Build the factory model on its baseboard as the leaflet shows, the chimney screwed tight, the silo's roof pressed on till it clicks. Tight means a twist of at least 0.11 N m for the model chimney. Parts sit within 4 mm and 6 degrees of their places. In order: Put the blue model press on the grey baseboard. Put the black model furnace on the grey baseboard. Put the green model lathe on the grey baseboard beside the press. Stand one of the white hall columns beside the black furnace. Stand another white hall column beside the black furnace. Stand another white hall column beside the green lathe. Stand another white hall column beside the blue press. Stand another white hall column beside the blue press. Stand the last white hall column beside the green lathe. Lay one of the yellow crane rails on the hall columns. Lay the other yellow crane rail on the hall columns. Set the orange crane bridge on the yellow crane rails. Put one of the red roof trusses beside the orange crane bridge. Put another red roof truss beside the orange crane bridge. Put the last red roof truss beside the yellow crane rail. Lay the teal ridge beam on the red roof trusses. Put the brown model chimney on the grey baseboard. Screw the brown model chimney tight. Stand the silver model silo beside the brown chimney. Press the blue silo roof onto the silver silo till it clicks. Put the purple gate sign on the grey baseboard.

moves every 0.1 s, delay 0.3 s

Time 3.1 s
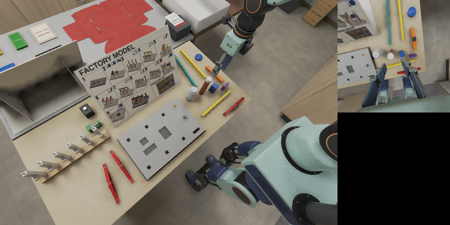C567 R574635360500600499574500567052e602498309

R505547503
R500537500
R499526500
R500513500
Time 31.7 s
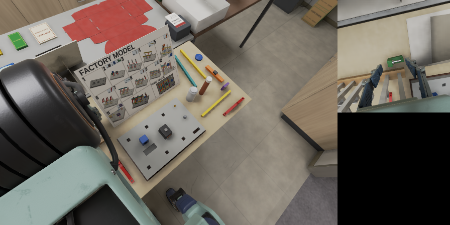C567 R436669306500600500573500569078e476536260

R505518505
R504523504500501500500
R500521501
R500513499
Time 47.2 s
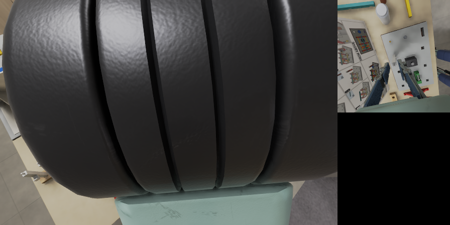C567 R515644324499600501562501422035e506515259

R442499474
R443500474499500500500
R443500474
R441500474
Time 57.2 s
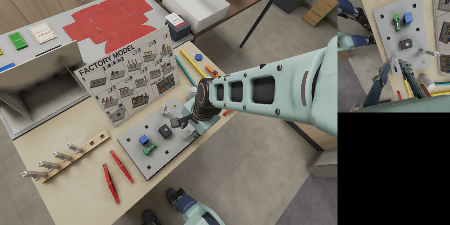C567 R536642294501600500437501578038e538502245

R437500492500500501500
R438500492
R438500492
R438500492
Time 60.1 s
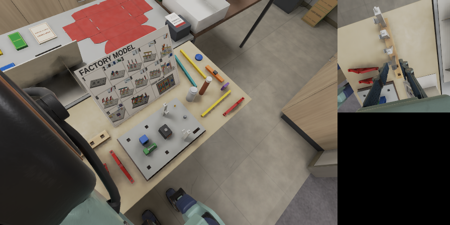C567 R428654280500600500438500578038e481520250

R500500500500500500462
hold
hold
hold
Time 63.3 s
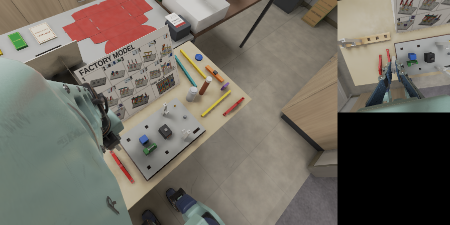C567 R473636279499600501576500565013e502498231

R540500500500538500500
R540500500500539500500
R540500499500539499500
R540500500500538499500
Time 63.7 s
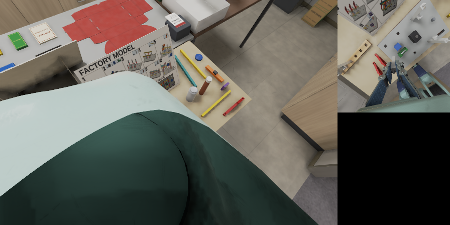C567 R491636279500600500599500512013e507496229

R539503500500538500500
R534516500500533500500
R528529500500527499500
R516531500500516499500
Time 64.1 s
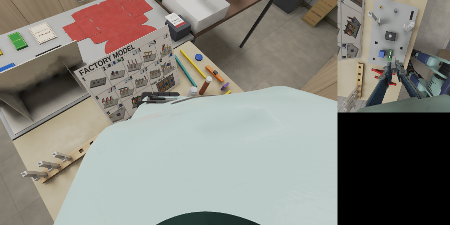C567 R508636279500600501589500454013e511495227

R506524500
R501513499
hold
R500500500500500500500
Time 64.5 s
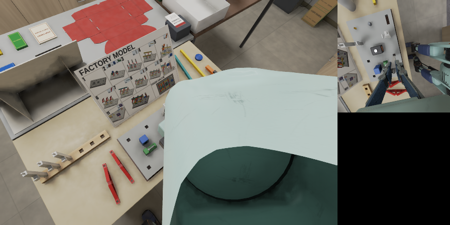C567 R520646279500600500564500423013e510499238

hold
R500500500
hold
hold
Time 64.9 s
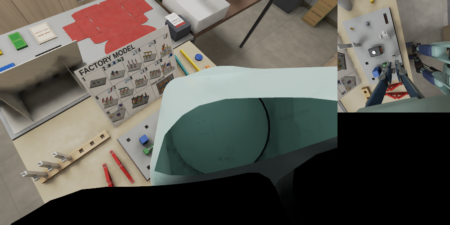C567 R520649279500600501563500423013e510500241

hold
R500503500
R500506500
R500506500501500499500
R500505500
R500505499
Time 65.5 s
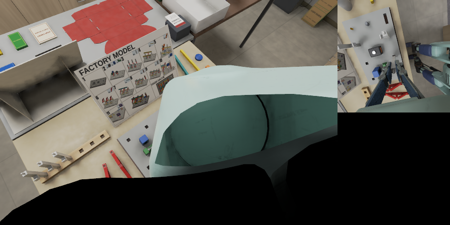C567 R520649279500600500564500423013e510501241

R501506500
R500509501
R500511500
R500510500
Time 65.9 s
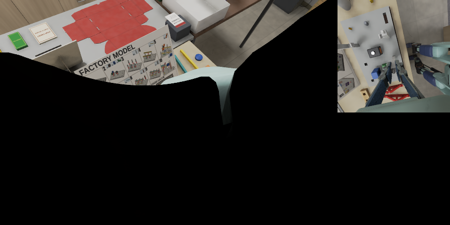C567 R520652279501600501563500423013e510502243

R500506500
hold
hold
hold
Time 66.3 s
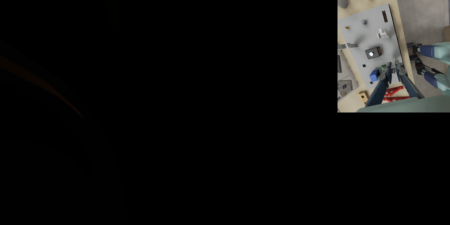C567 R520656279501600501564500423013e510505248

hold
hold
R500501500500500500515
R500501500500500500511
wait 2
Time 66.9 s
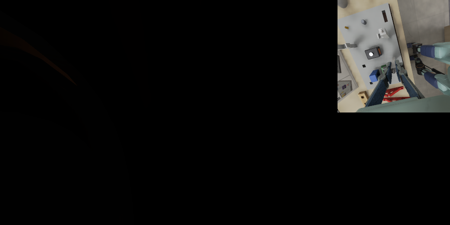C567 R520657279501600501564500423013e510505248

R500494500
R500484500
R497469500500500500514
R492454500
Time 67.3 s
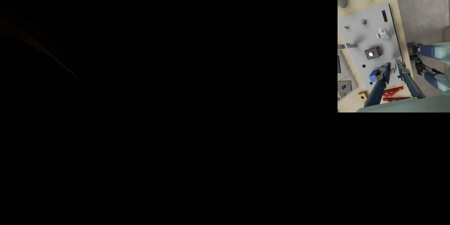C567 R520657279501600501564500423024e510505248

R476457498
R454475496499500500500
R440493496
R435499497
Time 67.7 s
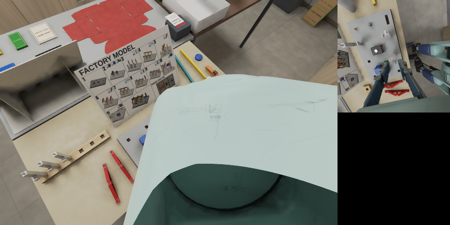C567 R517641279501600502563501423037e509498235

R435499496
R434500495
R435500495
R436500495
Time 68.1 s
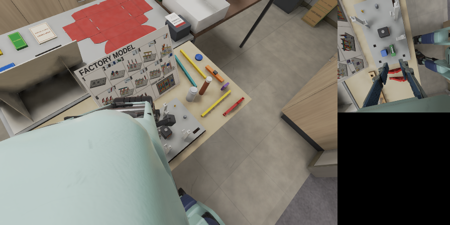C567 R492638277502600501563500423038e501496226

R436500495499500502500
R435500495
R436500496
R436500496
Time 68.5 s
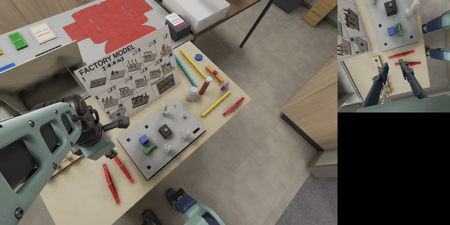C567 R464638275502600501563500423038e489500223

R436500496
R438500495
R450504496
R471512498500501501500
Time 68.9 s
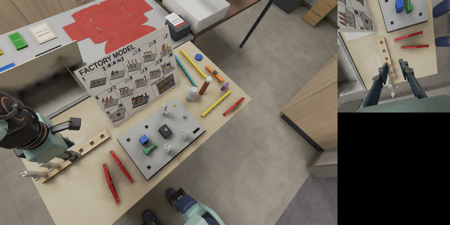C567 R436637273501600500563499423038e476508221

R488513500
hold
R500501500
hold
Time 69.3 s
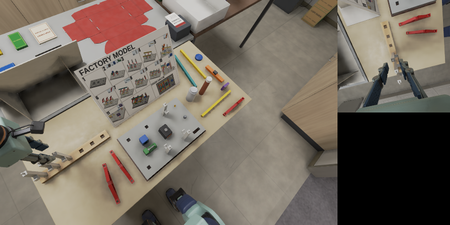C567 R418641272501600500562499422038e465517221

hold
hold
R504506503500498501500
R507514506500497501500
R506524505e492511507
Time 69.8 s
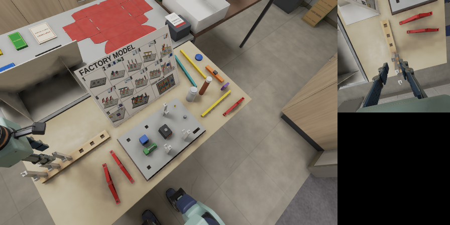C567 R418641272500600500563500422038e464517221

R502529502
R500528500
R500522500
R500512500
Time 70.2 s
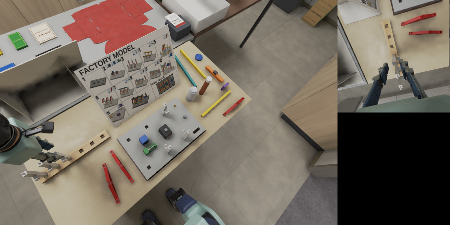C567 R420647273500600500565500424038e463520224

hold
hold
R500500500500500500462
hold
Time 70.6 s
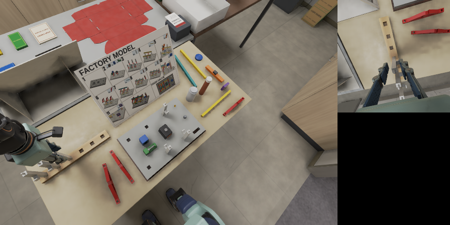C567 R420657273500600500565500424038e460525226

hold
hold
hold
hold
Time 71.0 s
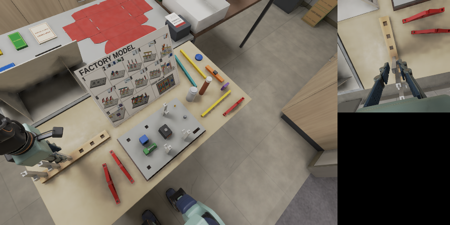C567 R420657273500600500565500424025e460525226

R500498500
R500491500
R500482500
R500478500
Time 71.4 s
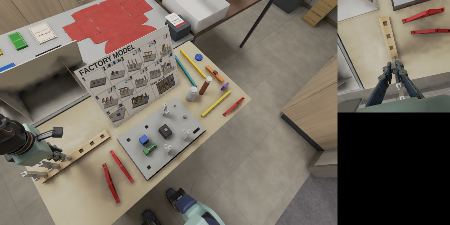C567 R420657273500600500565500424013e460525226

R500479500
R500487500
hold
hold
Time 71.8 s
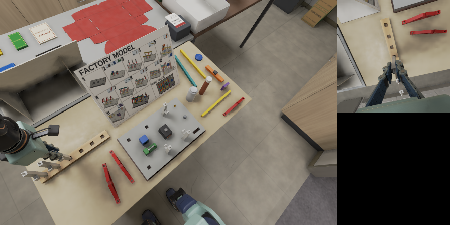C567 R420650273499600500565500424013e462521224

hold
R509500504
R520499509
R535499517
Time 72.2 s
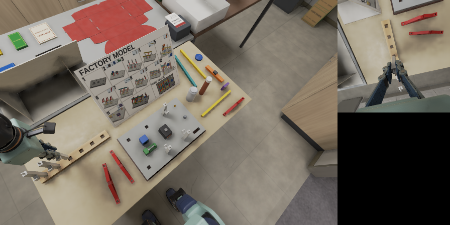C567 R420647273500600500565500424013e463520223

R548498523
R554498525
R556498525500501500500
R556498525
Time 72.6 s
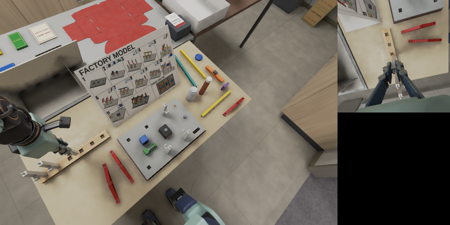C567 R431647278499600500565500424013e467517226

R556498526
R556498526
R555499525500501500500
R555498526
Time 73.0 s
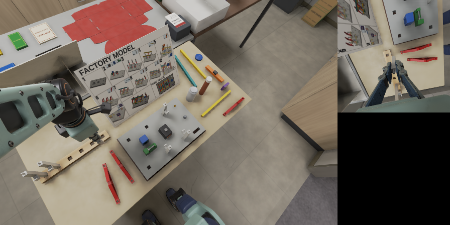C567 R455646290499600500564501423013e477512234

R556498526
R555499525
R550500523
R535507515
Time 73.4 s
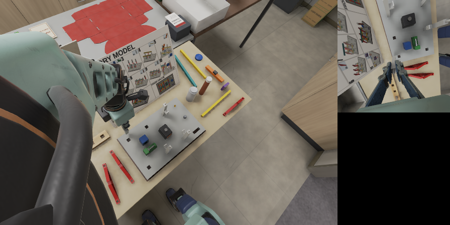C567 R479645301498600500563501423013e488510243

R517513507
R504510502
R500503501
hold
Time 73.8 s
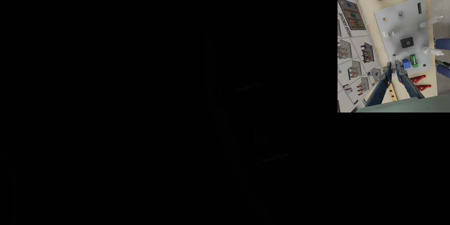C567 R497647309498600499563501423013e497511251

R500500500
hold
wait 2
R498503498500501500500
R497506497
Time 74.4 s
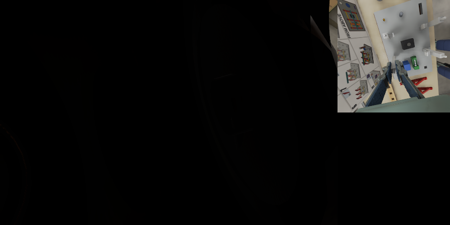C567 R498649309499600500563501423013e497512252

R498506498501501500500
R499505500
R500505500500500500500
R500506500
R500509500
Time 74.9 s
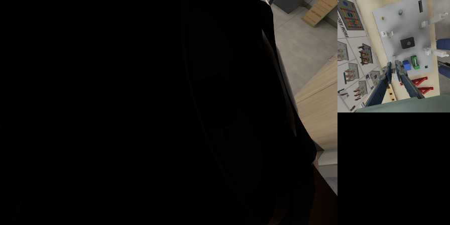C567 R497651308499600500562501422013e496513253

R499511500
R499510500
R500506500
hold
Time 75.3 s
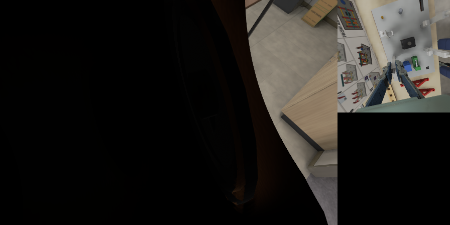C567 R497654308499600500562501422013e496515255

R500502500
hold
hold
hold
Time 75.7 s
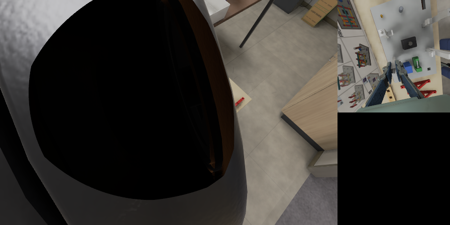C567 R497656308499600500563501422013e495516256

R500502500500500500515
R500502500500500500511
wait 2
R500494500
R500484500
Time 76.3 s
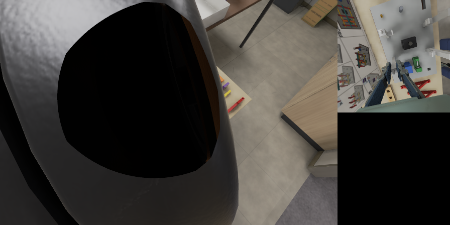C567 R497657308499600500563501422023e495516256

R498468499
R495452498
R483451492500500500514
R464466482
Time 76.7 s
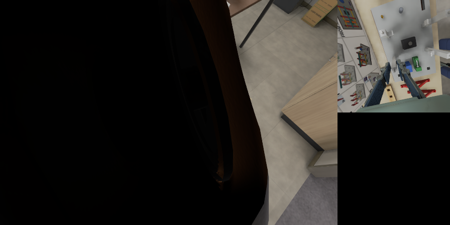C567 R497654308499600500562501422024e496515254

R449484475
R441494472
R441499471
R442500472499500500500
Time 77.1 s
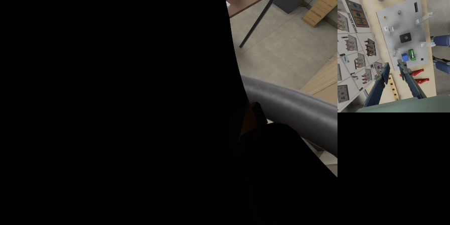C567 R489635304498600501562502422035e496505241

R442500472
R442500471
R443500471
R442500471
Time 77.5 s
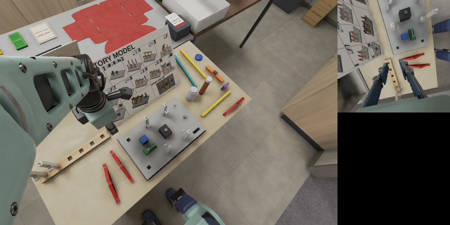C567 R464634292499600501562501422038e487505231

R442500472
R441500471
R444502472
R445506473
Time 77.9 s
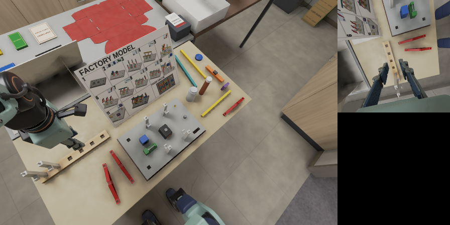C567 R439634280500600500562501422038e477508224

R458512480499500500500
R478519489
R494518497
R500509500
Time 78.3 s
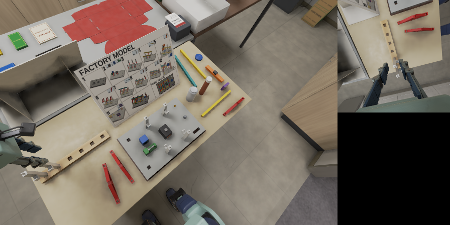C567 R414635268500600500562500422038e466515218

hold
hold
hold
hold
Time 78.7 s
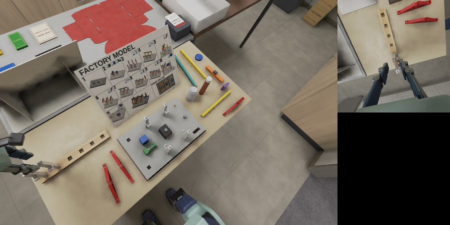C567 R408641265500600499562499422038e461520218

R504507502501499500500
R507515503501498500500
R506524502
R502529501
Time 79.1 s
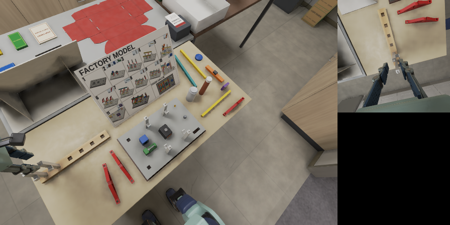C567 R408641265500600500562500422038e462519218

R500528500
R500522500
R500512500
hold
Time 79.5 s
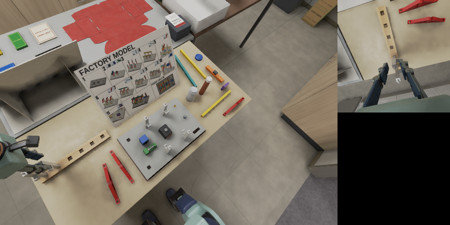C567 R410652265500600500564500423038e459523221

hold
R500500500500500500462
R500500500
hold
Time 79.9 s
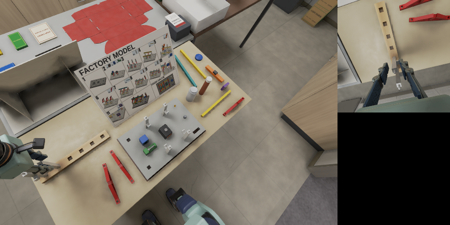C567 R410656266500600500564500423038e457526222

hold
hold
hold
R500498500
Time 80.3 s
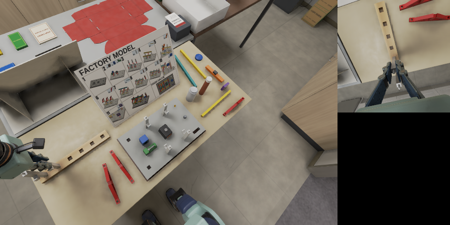C567 R410656266500600500564500423013e457526222

R500490500
R500482500
R500478500
R500480500
